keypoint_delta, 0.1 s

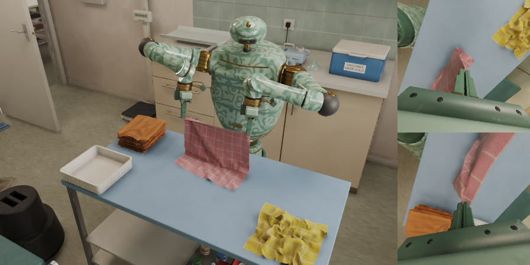R -84 765 1399, -8 99 -15, 24 -13 -96, 2. L 196 764 1241, -9 99 -14, -15 -15 -98, 2. Base. Camera 1001, -1 52 85, 100 2 0

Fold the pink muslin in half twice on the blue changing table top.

R508518512503500502501502510 L507519512503501502504501511
